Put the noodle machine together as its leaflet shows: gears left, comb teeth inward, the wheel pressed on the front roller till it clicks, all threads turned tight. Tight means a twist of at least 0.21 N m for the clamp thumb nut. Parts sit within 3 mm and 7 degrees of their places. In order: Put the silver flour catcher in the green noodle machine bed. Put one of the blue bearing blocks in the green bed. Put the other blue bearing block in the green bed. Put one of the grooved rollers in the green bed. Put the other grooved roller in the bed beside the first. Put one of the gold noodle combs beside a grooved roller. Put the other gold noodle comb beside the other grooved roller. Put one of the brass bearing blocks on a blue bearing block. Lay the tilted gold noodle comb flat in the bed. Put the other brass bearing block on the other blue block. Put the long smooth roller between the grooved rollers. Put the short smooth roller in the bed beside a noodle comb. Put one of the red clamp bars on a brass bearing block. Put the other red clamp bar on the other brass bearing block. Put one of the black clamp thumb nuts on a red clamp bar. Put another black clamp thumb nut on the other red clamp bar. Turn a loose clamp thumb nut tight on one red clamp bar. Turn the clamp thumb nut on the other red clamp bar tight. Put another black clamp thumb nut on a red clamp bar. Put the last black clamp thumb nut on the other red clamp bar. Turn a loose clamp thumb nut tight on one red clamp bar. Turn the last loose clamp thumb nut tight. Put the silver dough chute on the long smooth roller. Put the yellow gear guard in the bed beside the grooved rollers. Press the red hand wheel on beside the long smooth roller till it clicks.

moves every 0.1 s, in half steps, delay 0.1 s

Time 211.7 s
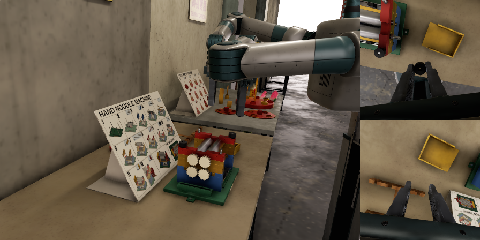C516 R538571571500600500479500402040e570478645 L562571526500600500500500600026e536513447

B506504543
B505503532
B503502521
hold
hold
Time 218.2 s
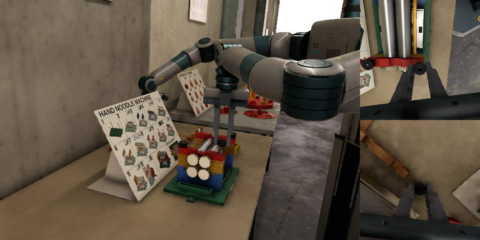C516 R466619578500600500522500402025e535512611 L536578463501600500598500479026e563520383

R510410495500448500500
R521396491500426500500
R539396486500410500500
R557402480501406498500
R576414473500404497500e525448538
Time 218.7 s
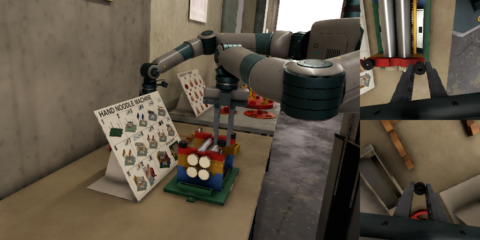C516 R469602577499600500559501419025e538502618 L536578463501600500598499479026e563520383

R590422466500404497500
R601428460500404497500
R604432455500404497500
R604434450501404498500
R599434443500404497500e514468512
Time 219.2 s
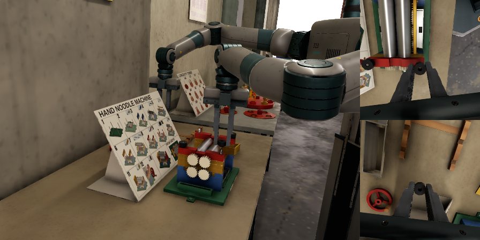C516 R487585570499600500598501479025e545491628 L536578463501600500598499479026e563520383

R590434435501402498500e504466498
R584434430501402496500e495464485
R575434422501404498500e485466471
R568434416500404497500e479464460
R560434409500404497500
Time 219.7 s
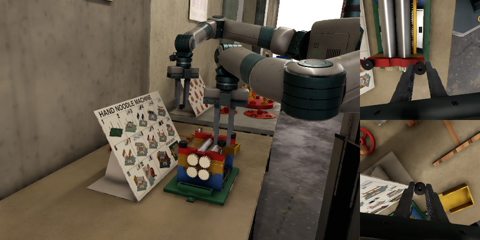C516 R506571556499600500587501550025e547483629 L536578463501600500598499479026e563520383

R552434403500404497500
R545434396501404498500
R539436391500404500500e460464415
R533444394500404500500e461470414
R528456400498404499500e464480416
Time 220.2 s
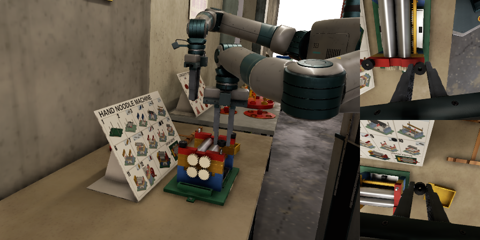C516 R517557535500600500531500595025e540475615 L536578463501600500598499479026e563520383

R523482415498404499500e466500426
R520508430498404499500e470514437 L503498500
R513540451500404500500
R510564467500404500500
R507590482500404500500
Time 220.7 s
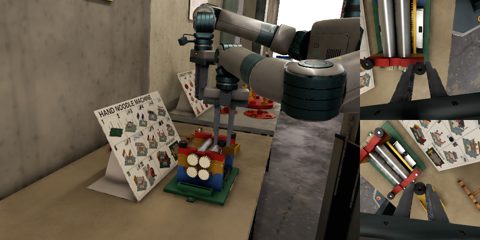C516 R521555517500600500460500591025e533475600 L536578462500600500598500479026e563520383

R504604493499406502500
R503600500499416502500e485570493
R503584500499432502500e490554494
R503550500499456502500e494530492
R503524500
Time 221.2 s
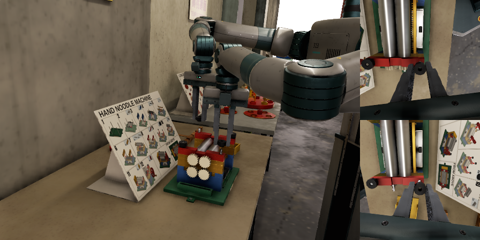C516 R522575515500600500412500547025e529489597 L536578463501600500598500479026e563520383

hold
R502498501500500500500
hold
R502498501 L502500501
R503508503500502500500 L502508501500502500500
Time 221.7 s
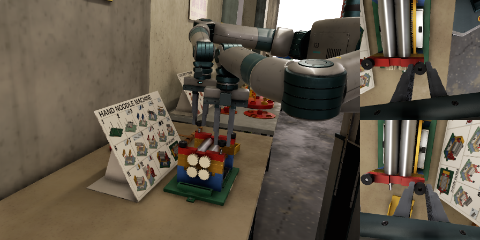C516 R522578515500600500408500539025e529490597 L536578462500600500598500479026e563520382

R503518503 L502518501500504500500
R503526503 L502526501
R503528503 L502528501500502503500
R504520501 L502520501
hold
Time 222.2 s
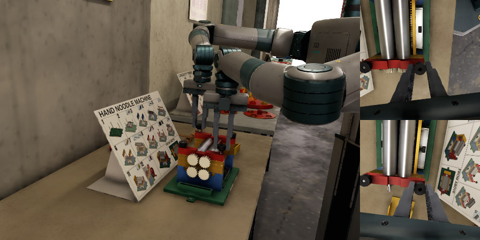C516 R522582515500600500408500539025e529493597 L536582463500600500597500477026e563522383

hold
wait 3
R499500502
hold
hold
R499500502500528500500
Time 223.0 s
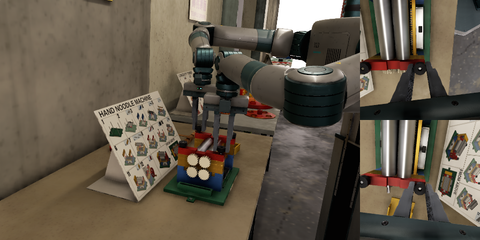C516 R522583515500600500408500539025e529494597 L536583463500600500597500477026e563523383

R500500503500560500500
R500500503500594500500e500500497
R500500503500616500500
R499500502500630500500
R499500502500634500500
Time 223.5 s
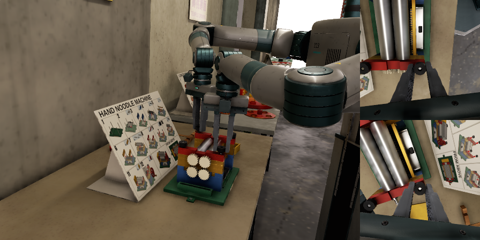C516 R522583515500600500443500582025e529494597 L536583463500600500597500477026e563523383

R499500502500636500500e500502500
R499500502500636500500 L503500500500504500500
R499500502500636500500 L503500500500528500500
R499500502500636500500 L502500501500558500500
R499500502500636500500e500504500 L502500501500590500500e500486497
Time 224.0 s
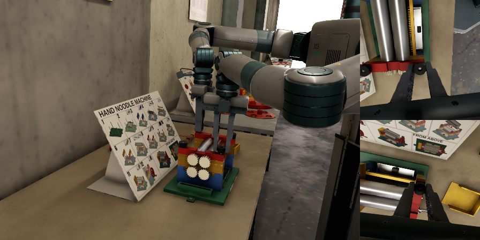C516 R522583515500600500540500592025e529494597 L536583463500600500595500468026e563523383

R499500502500636500500 L502502501500614500500
R499500502500636500500 L502502501500628500500
R499500502500636500500e500504503 L502502501500634500500
R499500502500638500500 L502502501500634500500
R499500502500638500500 L502502501500634500500e496482502
